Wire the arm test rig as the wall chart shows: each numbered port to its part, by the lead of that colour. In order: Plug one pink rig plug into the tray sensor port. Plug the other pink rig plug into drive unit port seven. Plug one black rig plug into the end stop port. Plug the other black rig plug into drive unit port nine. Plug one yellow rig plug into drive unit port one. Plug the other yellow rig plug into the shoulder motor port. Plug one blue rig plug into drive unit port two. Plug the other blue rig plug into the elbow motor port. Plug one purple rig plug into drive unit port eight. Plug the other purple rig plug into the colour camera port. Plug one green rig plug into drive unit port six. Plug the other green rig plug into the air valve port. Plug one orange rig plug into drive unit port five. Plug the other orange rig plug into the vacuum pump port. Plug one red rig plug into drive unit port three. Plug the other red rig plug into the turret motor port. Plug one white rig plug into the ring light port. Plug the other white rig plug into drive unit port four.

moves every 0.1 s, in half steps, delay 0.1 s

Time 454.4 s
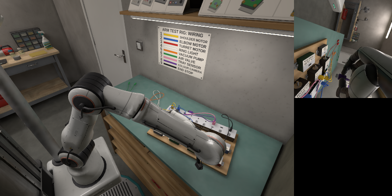C537 R531639385535542584408497539001t524551655i526582657m509564589r486561579l469559572e454554336

R495536498517524498500
R497548499508512498500
R497546499
R497532499
R497514499
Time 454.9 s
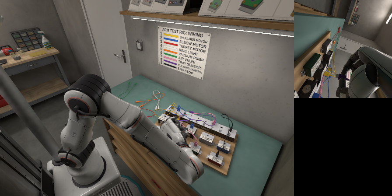C537 R531648385551530581417491556001t524551655i526582657m509564589r486561579l469559572e454555333

Rt504517492i503482490m500500499l500501499
R498498501t503513494i502486492m500501498r500501498l500501498
Rt502509496i500489494l500501499
Rr500500499
Rm500500501r499500501
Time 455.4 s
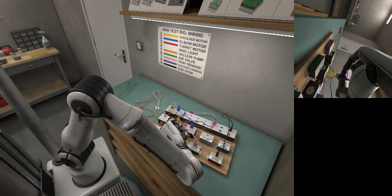C537 R531650385551531580417492556001t525550655i526582657m509565588r486562578l468560571e455555333

R500500500
hold
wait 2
R497514499499502498500
R496530500498502496500
R494540501498502496500
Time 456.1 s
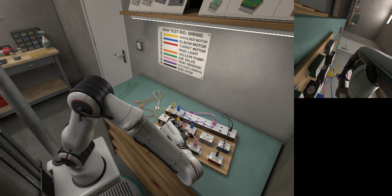C537 R531651385551531580417492556002t525550655i526581657m509565589r485562579l468560571e456556333

R495540503495502496500t501513494i502488493m500499500l501499501
R496530502t501511495i502489494
R496520500t502514494i503487493
R497510499497500499500t502513494
Rt501510496i502490495
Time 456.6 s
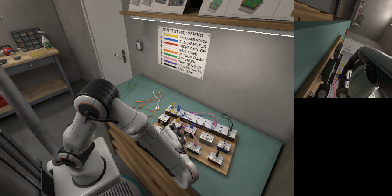C537 R530660386553531579418496557001t525550655i526581657m509564589r485562579l468560572e460558332

hold
hold
R497500499
R497504499
R498508501
